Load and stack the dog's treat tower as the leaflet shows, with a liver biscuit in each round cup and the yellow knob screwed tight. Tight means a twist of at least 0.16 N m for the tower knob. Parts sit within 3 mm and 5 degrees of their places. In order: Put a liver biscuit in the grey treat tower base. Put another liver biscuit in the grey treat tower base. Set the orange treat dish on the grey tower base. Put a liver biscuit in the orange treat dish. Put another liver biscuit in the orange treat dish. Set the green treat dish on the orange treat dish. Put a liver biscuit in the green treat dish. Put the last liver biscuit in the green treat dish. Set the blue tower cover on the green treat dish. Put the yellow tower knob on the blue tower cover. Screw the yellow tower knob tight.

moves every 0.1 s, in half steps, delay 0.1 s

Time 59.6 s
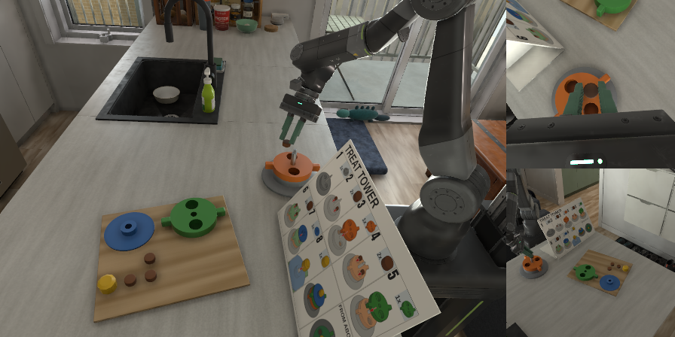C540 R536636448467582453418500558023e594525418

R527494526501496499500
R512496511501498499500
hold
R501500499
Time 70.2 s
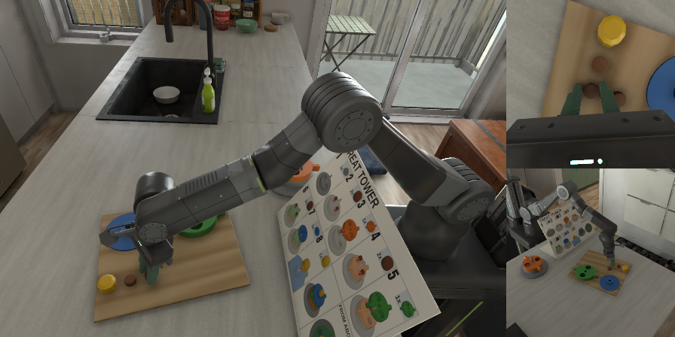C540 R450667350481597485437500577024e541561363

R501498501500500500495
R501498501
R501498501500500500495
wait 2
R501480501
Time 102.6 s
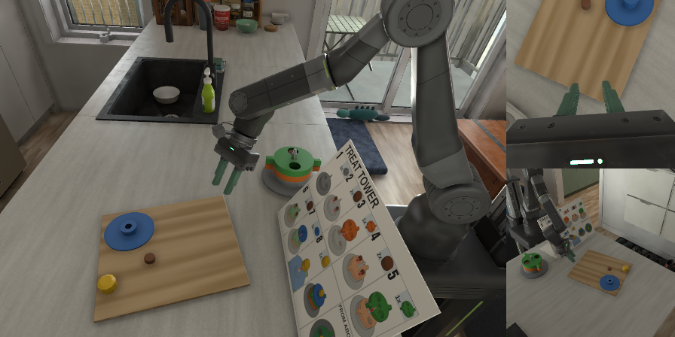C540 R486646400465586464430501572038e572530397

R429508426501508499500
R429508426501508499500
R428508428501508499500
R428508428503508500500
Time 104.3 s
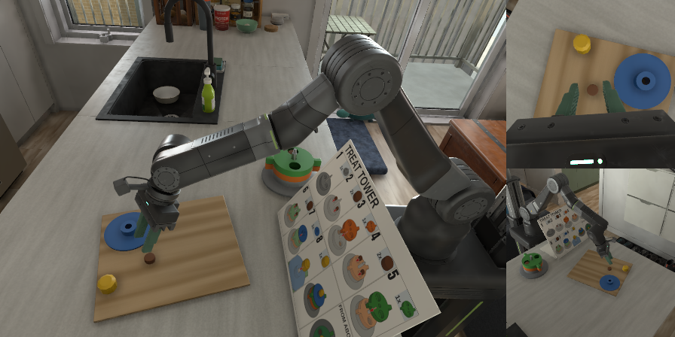C540 R447651361463589474442500581038e548550373

R503498503
hold
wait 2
R501514501
R501534501
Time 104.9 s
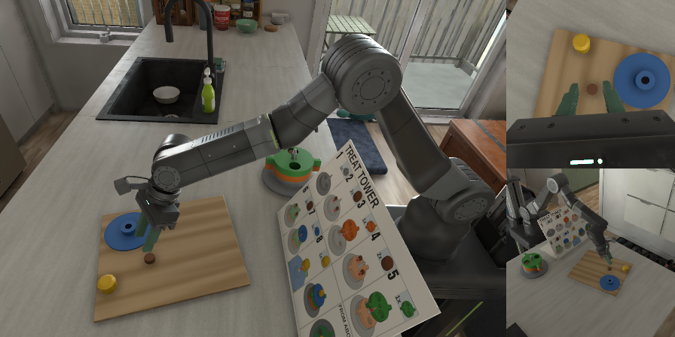C540 R447651362463589474442500581038e548549374

R501554501
R501560501
R501550501
R503532500
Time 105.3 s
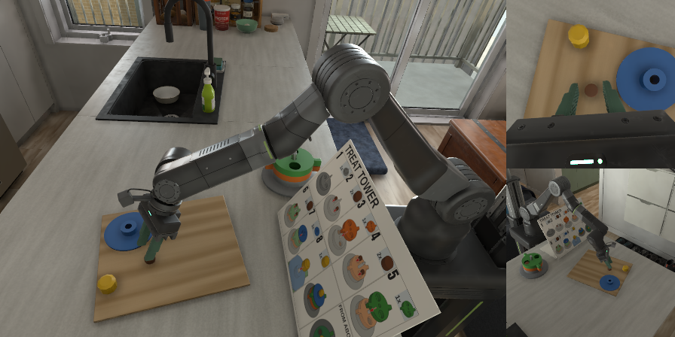C540 R447662362463589474442500581038e544554373

R503514500
hold
hold
R501498501499502501495
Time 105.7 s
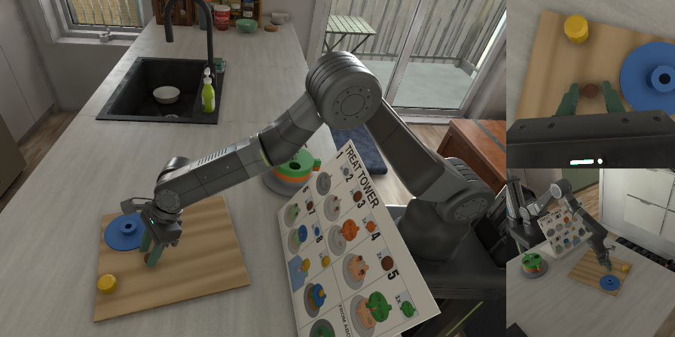C540 R447666362463589474442500581038e542556373

hold
R503498500500500500500
hold
R503498500500500500495
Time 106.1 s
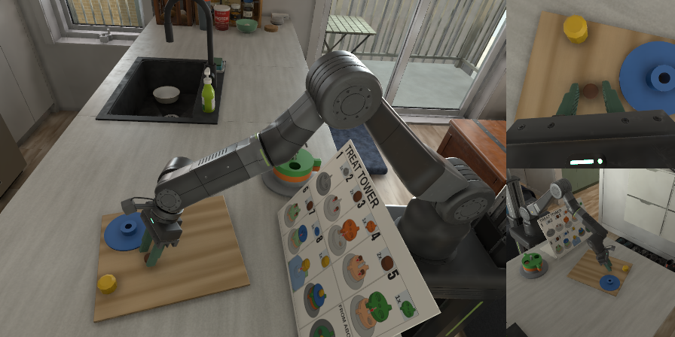C540 R447666362463589474443500582033e542556373

hold
R501498501500500500495
hold
R501498501500500500495
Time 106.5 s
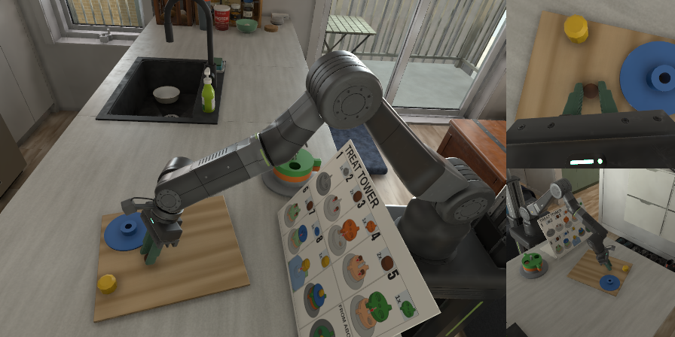C540 R447666362463589474443500582024e542556373

hold
R503498500500500500495
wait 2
R501498501
hold
R501496501
R503480500
R507462504
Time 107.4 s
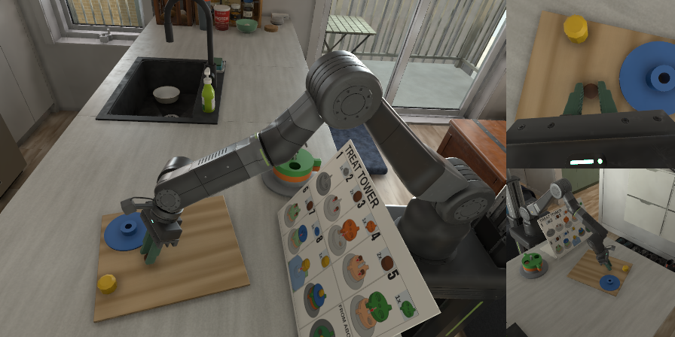C540 R447666362463589474443500582023e542556373

R524448518500498500500
R545444535500494500500
R567454551500492500500
R578472561500492500500
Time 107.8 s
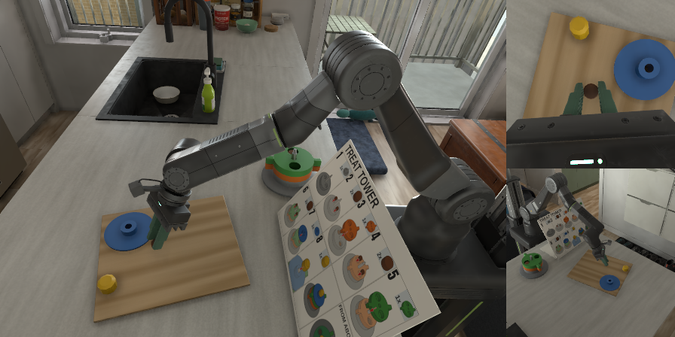C540 R453655367463589473440500580023e549549376

R580480564500492500500
R583482563500490500500
R583482563501490499500
R583482563501492499500
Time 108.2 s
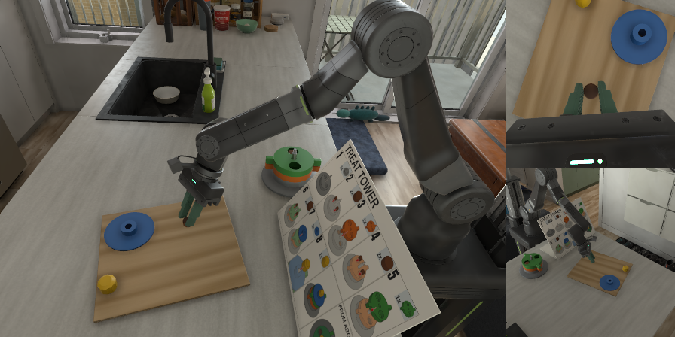C540 R471651381465589470435500576023e560538384

R583482563499492499500
R583482563499490499500
R582482562501490499500
R582482562501492499500
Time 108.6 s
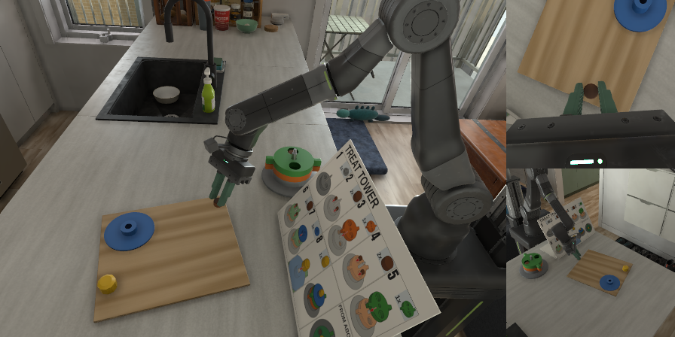C540 R489647394467589468430500572023e571530391

R583482563500492500500
R583482563500490500500
R582482562501490499500
R582482562501492499500
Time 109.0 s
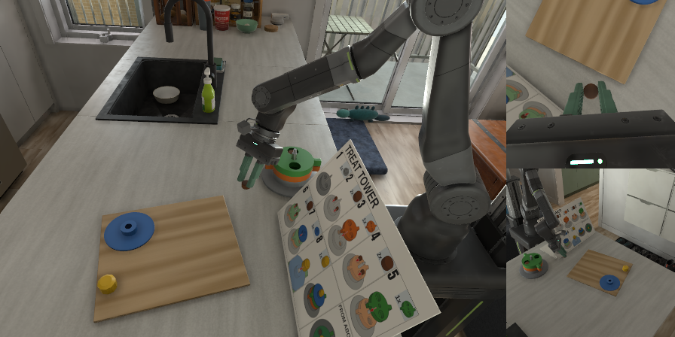C540 R506643408469589466426500567023e582525397

R582482562501492499500
R583480563500490500500
R582482562500490500500
R580482561501492499500
